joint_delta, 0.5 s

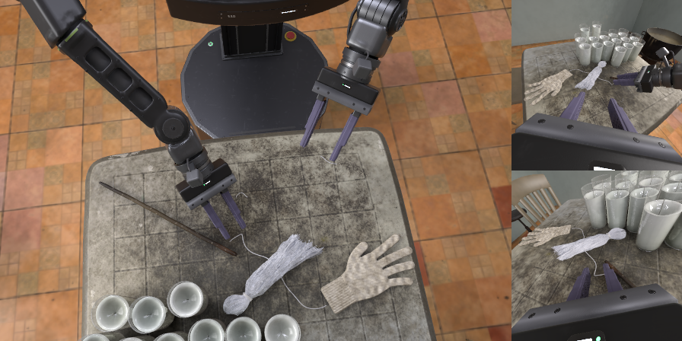R joints 40 56 39 107 29 -16 87, 667 -126 765, 68 36 -64, 46 -89 0, 30. L joints -26 18 -22 132 134 17 11, 556 65 900, 65 -42 -64, -59 -80 -7, 52. Torso joints 497. Camera 840 -94 1645, -32 4 -95, 11 99 0

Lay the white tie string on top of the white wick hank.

R563322548630550544528521 L501500500500499500501500
